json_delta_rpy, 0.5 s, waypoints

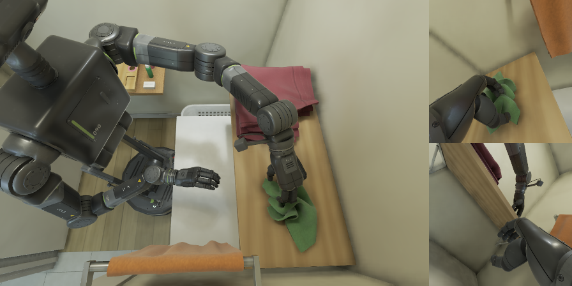R 452 -38 221, 89 4 -45, 43 25 87, 45, tips 15 17 124, 21 77 125, 4 77 125, -13 77 122, -28 79 110. L 641 -36 409, 10 -12 -99, -65 74 -16, 45, tips 15 -17 125, 24 -77 125, 7 -77 125, -10 -40 66, -21 -39 60. Base. Camera 490 -196 987, -10 38 -92, 95 31 3

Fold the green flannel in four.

{"right": {"position": {"x": -0.1, "y": 0.0, "z": 0.1}, "thumb": {"thumb_x": 0.1, "thumb_y": -0.2, "thumb_z": 0.0}, "index": {"index_x": 0.0, "index_y": 0.1, "index_z": 0.0}, "middle": {"middle_x": 0.0, "middle_y": -0.4, "middle_z": -0.1}, "ring": {"ring_x": 0.0, "ring_y": -0.4, "ring_z": 0.0}, "little": {"little_x": 0.0, "little_y": 0.2, "little_z": 0.0}}, "left": {"position": {"x": -1.9, "y": 1.0, "z": 0.0}, "rotation": {"roll": -0.8, "pitch": -1.0, "yaw": -0.5}, "thumb": {"thumb_x": 0.1, "thumb_y": 0.1, "thumb_z": 0.0}, "index": {"index_x": 0.0, "index_y": -0.5, "index_z": -0.3}, "middle": {"middle_x": 0.0, "middle_y": -0.1, "middle_z": 0.0}, "ring": {"ring_x": -0.1, "ring_y": 0.0, "ring_z": 0.1}, "little": {"little_x": 0.3, "little_y": 0.0, "little_z": 0.1}}, "base": {"forward": 0.1, "left": -0.1, "turn_left": 0.0}}
